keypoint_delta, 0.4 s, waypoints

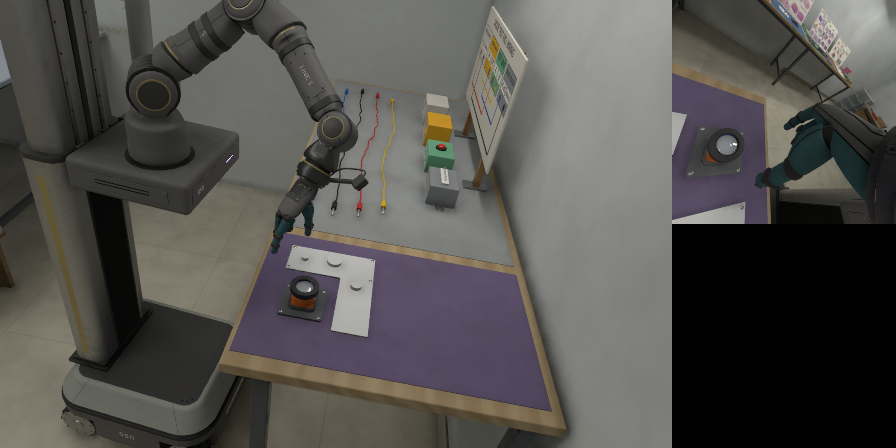R -12 566 721, 0 100 0, -69 0 -72, 49, tips 12 -3 104, 13 81 105, 5 36 62. Base. Camera 701, 7 58 81, 99 -13 0

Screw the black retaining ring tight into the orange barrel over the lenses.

R495497505495499498504499501t500500500i500500500m500500500
